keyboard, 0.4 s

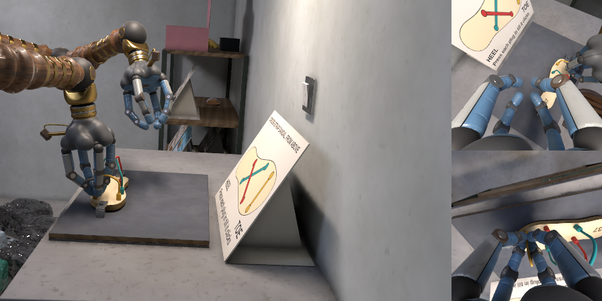R -296 400 1186, 16 99 1, 79 -14 60, 2, tips 0 -13 177, 13 0 178, 1 9 180, -8 -1 182. L -185 255 1372, 31 81 -50, -29 -42 -86, 29, tips 0 24 179, 25 0 179, 0 -24 179, -24 0 179. Camera 468, 2 23 97, 100 -7 0

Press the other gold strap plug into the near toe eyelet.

R> d2 f1 x2
